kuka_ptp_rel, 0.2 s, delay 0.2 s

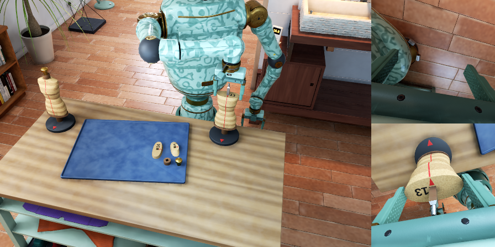R joints 107 15 -92 99 -115 108 82, 427 -12 1064, 0 0 -100, -54 -84 0, 91. L joints 8 37 -103 54 -18 -22 100, 12 359 462, 0 0 -100, 47 88 0, 110. Torso joints 337. Base. Camera 1453 -477 1862, -73 21 -65, 27 96 0

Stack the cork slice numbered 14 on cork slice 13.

R: PTP_REL {A1 0.76, A2 0.12, A3 0.28, A4 -0.13, A5 0.51, A6 0.56, A7 -0.47}
R: GRIP(102.0)
